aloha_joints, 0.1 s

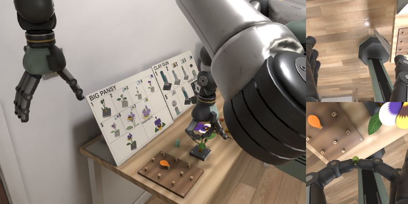R joints 103 24 -119 122 -64 -2 -66, 407 -100 153, 0 0 -100, -34 -94 0, 4, tips 0 -13 129, 23 90 139, 0 8 130, -23 89 140. L joints 121 -23 110 89 84 29 -63, 562 343 379, 0 0 -100, 0 -100 0, 126, tips 0 76 145, 23 -74 147, 0 -74 147, -23 -74 147. Torso joints 815. Base. Camera -13 533 667, 65 -61 -45, -67 -74 3
[2.120, -0.394, 1.918, 1.554, 1.461, 0.502, -1.100, 1.00, 0.000, 0.076, 0.145, 0.023, -0.074, 0.147, 0.000, -0.074, 0.147, -0.023, -0.074, 0.147, 1.802, 0.425, -2.077, 2.123, -1.114, -0.033, -1.152, 0.03, 0.000, -0.013, 0.129, 0.023, 0.090, 0.139, 0.000, 0.008, 0.130, -0.023, 0.089, 0.140, 0.815, 0.000, 0.000, 0.000]

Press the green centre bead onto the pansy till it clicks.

[2.118, -0.393, 1.918, 1.554, 1.460, 0.500, -1.100, 1.00, 0.000, 0.076, 0.145, 0.023, -0.074, 0.147, 0.000, -0.074, 0.147, -0.023, -0.074, 0.147, 1.866, 0.552, -2.120, 2.102, -1.111, 0.020, -1.303, 0.00, 0.000, -0.010, 0.128, 0.023, 0.094, 0.136, 0.000, 0.006, 0.129, -0.023, 0.094, 0.136, 0.815, 0.000, 0.000, 0.000]
